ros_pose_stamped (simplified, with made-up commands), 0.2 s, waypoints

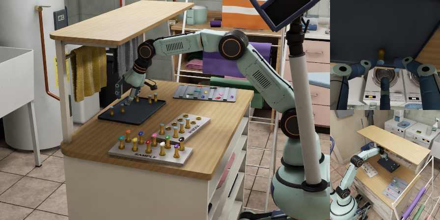R 687 -5 925, 44 -1 -90, 42 89 19, 38, tips 0 -27 147, 24 13 146, -23 14 146. Base. Camera -60 1735 1600, 29 -89 -36, -95 -31 0
pose: {position: {x: 0.6868, y: -0.0048, z: 0.9246}, orientation: {x: 0.231, y: 0.947, z: 0.047, w: 0.218}}
gripper: {position: 0.0379}
thumb: {thumb_x: 0.0000, thumb_y: -0.0266, thumb_z: 0.1467}
index: {index_x: 0.0236, index_y: 0.0132, index_z: 0.1465}
middle: {middle_x: -0.0235, middle_y: 0.0137, middle_z: 0.1464}
base: {forward: 0.0000, left: 0.0000, turn_left: 0.000}

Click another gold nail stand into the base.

pose: {position: {x: 0.7005, y: -0.0156, z: 0.9207}, orientation: {x: 0.231, y: 0.945, z: 0.050, w: 0.226}}
gripper: {position: 0.0382}
thumb: {thumb_x: 0.0000, thumb_y: -0.0267, thumb_z: 0.1467}
index: {index_x: 0.0247, index_y: 0.0140, index_z: 0.1460}
middle: {middle_x: -0.0240, middle_y: 0.0137, middle_z: 0.1468}
base: {forward: -0.0001, left: 0.0000, turn_left: 0.000}
